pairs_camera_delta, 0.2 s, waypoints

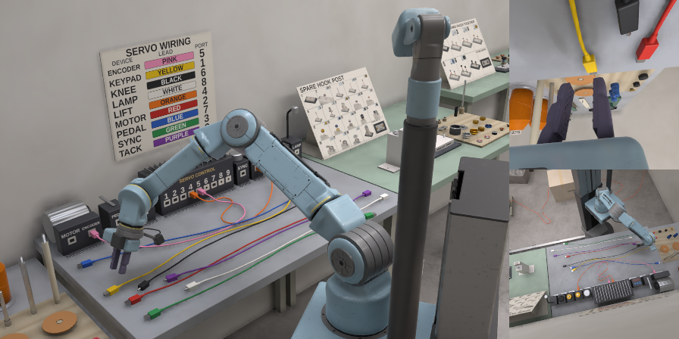R -347 258 1497, -25 96 9, 76 25 -59, 25. Base. Camera 1705, -3 -91 -41

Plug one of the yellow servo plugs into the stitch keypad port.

position x=-7 y=+30 z=+0 rotation rx=+0.0 ry=+0.9 rz=+0.4 | base forward=+0 left=+0 turn_left=+0.0
